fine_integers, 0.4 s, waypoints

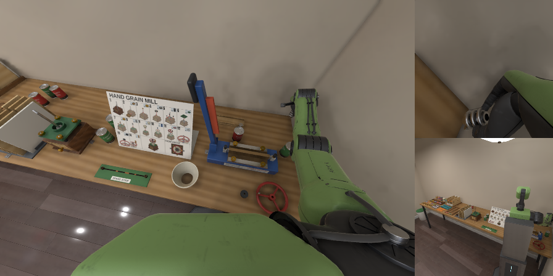R 670 -496 102, -8 -37 -93, 98 -22 0, 15, tips 15 25 124, 15 66 125, 6 44 63, -10 42 56. Base. Head 0 58. Camera 119 0 694, 53 0 -85, 0 -100 0
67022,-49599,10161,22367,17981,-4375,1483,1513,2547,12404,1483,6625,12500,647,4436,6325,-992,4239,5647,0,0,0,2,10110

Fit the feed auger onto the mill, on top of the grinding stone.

66947,-49694,19483,22368,18022,-4344,0,1608,3649,12157,1623,5617,12257,647,4438,6317,-990,4242,5640,2,0,-5,4,10106
